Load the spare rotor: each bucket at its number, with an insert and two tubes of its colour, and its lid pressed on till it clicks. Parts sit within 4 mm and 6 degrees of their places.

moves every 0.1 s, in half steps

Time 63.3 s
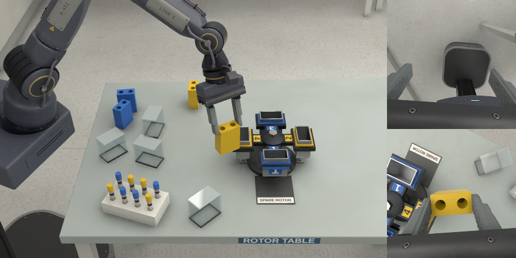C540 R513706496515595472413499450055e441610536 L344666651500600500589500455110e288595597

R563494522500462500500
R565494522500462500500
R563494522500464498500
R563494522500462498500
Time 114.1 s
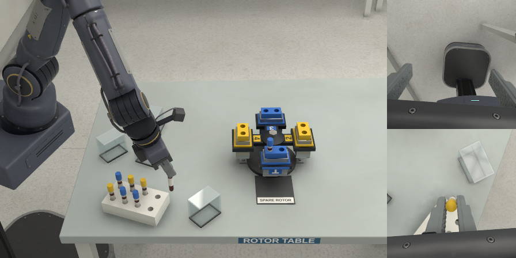C540 R478719475530595511534500406014e429603506 L344666651500600500589500455110e288595597

R594466547500514498500
R592468546500514498500
R596468549500512498500
R596470549500512500500
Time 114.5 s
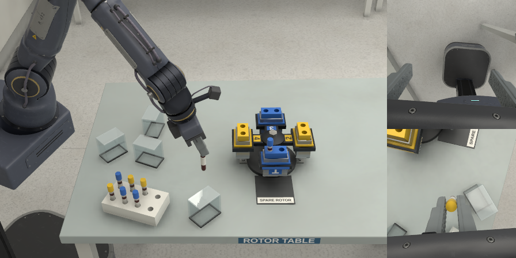C540 R499712485532594508525500403014e431603511 L344666651500600500589500455110e288595597

R594472549500514500500
R594472549500514498500
R594472549500514498500
R596472549500512498500
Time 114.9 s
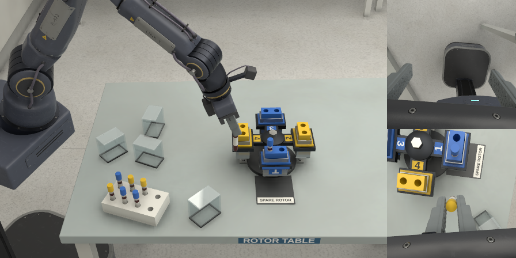C540 R519706496532595505515499401014e438607517 L344666651500600500589500455110e288595597

R594474547500512500500
R596480549500512500500
R596488549500514498500
R596494547500514498500
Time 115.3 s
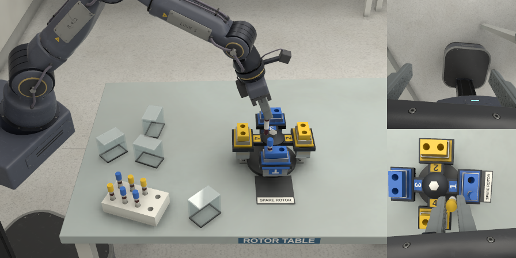C540 R540703506532595501506499400014e449617524 L344666651500600500589500455110e288595597

R598496547500512498500
R594500547500512498500
R588500544500512498500
R568502535500508498500
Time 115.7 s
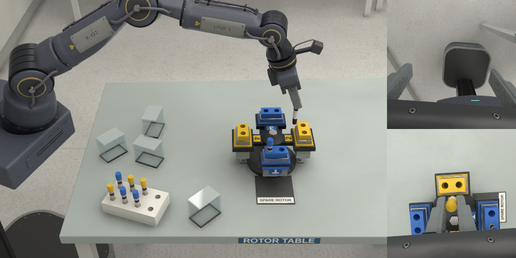C540 R560704516532595498497499400014e462636529 L344666651500600500589500455110e288595597

R545504523500506498500
R523500512
hold
hold
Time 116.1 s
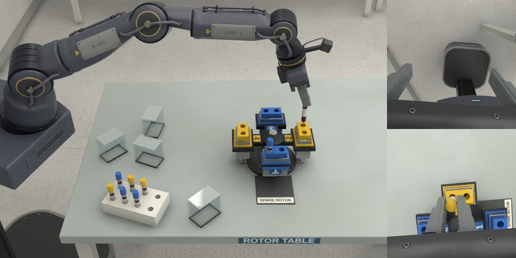C540 R564705518532595498495499400014e467646528 L344666651500600500589500455110e288595597

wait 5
R496496497
hold
hold
R496498499
hold
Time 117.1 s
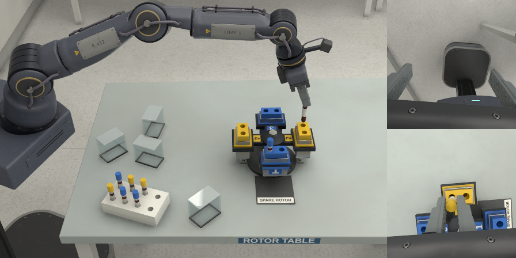C540 R564705518533595498496499400014e467646528 L344666651500600500589500455110e288595597

R496502499
R498510502502500498500
R498522502
R496530499
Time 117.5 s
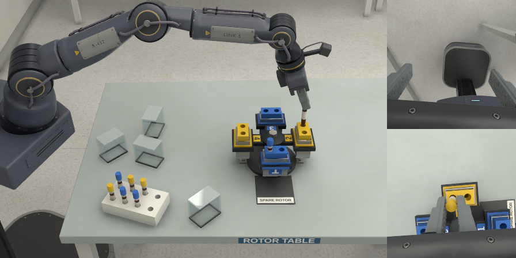C540 R564708518533594499496500400014e467646528 L344666651500600500589500455110e288595597

R496538499
R498542500
R498542500
R496532497
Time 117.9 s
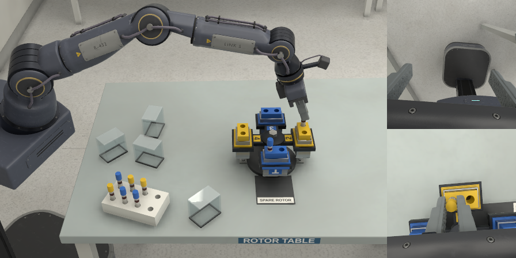C540 R564718519533594499496500400014e468648529 L344666651500600500589500455110e288595597

R496520499
R496506499
hold
hold
R498498498500500500510
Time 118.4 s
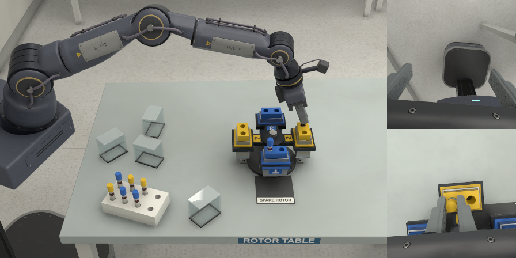C540 R564719519533594499496500400014e468649529 L344666651500600500589500455110e288595597

R498498498500500500507
hold
hold
hold
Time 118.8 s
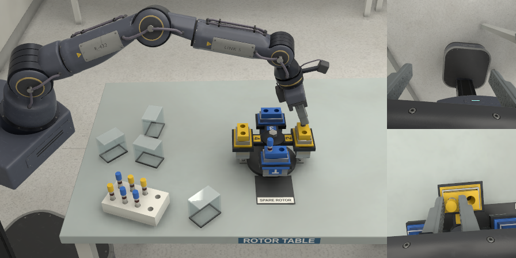C540 R564720518533594499496500400021e468649529 L344666651500600500589500455110e288595597

hold
hold
hold
R498480500
R496464499
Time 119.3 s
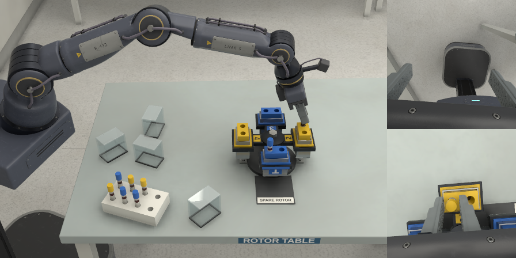C540 R564717518533594499496500400021e468649529 L344666651500600500589500455110e288595597

R492454499500498500500
R486458496500498500505
R466470487500496500500
R441486479498494500500
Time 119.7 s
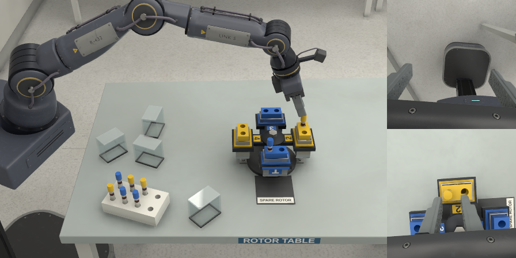C540 R559710516533594499498500400026e465641529 L344666651500600500589500455110e288595597

R417492471498490500500e452410507
R402494465500488500500
R395496462500488502500
R394500464500488502500
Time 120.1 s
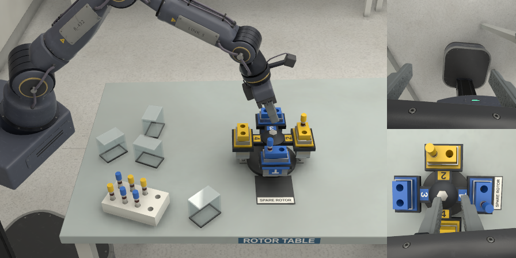C540 R539710509533594502506499400026e453622527 L344666650500600500589500455110e288595597

R394502464500488502500
R395504462500488502500
R393506461500488502500
R396508464502488502500
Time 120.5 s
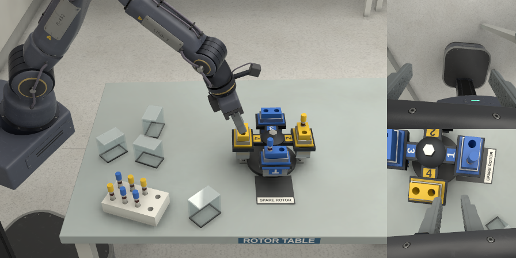C540 R517711502533594504515499401026e441609520 L344666651500600500589500455110e288595597

R394510464502488500500
R397512462500488500500
R397516462500488502500
R400518465500488502500
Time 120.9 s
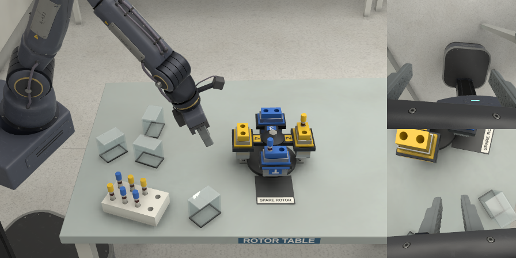C540 R496714494532594508524500403026e430602513 L344666651500600500589500455110e288595597

R399520462500488500500
R400522463500488500500
R399526462500488502500
R402528465500488502500
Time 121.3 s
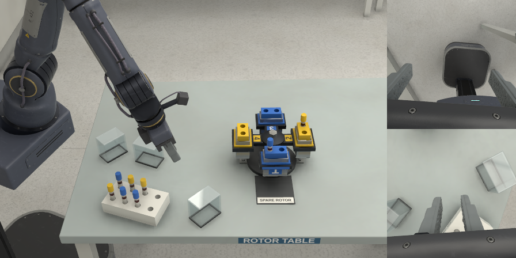C540 R475719486531595510532500405026e423599509 L344666651500600500589500455110e288595597

R404528465500488500500
R412526466500488500500
R433520476500490502500
R452514483500494502500
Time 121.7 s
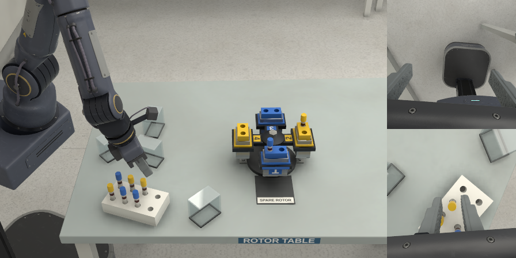C540 R458724480530595512539500408026e424600507 L344666651500600500589500455110e288595597

R477506492500496500500
hold
hold
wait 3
R500500500
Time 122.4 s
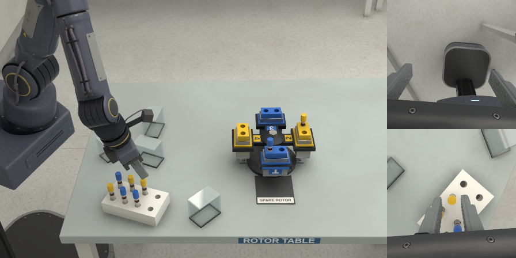C540 R457725480530595513540500408026e425601506 L344666651500600500589500455110e288595597

hold
hold
hold
R498512498
R498526500
